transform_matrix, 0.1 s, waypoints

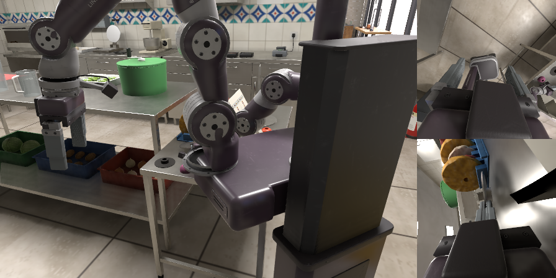R 652 9 745, 97 -13 -18, -18 2 -98, 3. L 127 479 1074, 2 10 -99, 93 -36 -1, 94. Base. Camera -462 423 1328, 83 -37 -41, -41 -91 -3
right matrix: -0.129 -0.183 0.975 0.652 -0.992 0.016 -0.128 0.009 0.008 -0.983 -0.183 0.745; gripper: 0.003
left matrix: 0.364 0.931 0.023 0.127 0.926 -0.365 0.099 0.479 0.100 -0.015 -0.995 1.074; gripper: 0.094
base: 0.000 0.000 0.000

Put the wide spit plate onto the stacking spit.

right matrix: -0.122 -0.177 0.977 0.634 -0.993 0.015 -0.121 0.017 0.007 -0.984 -0.177 0.795; gripper: 0.000
left matrix: 0.364 0.931 0.024 0.126 0.926 -0.365 0.099 0.479 0.101 -0.014 -0.995 1.074
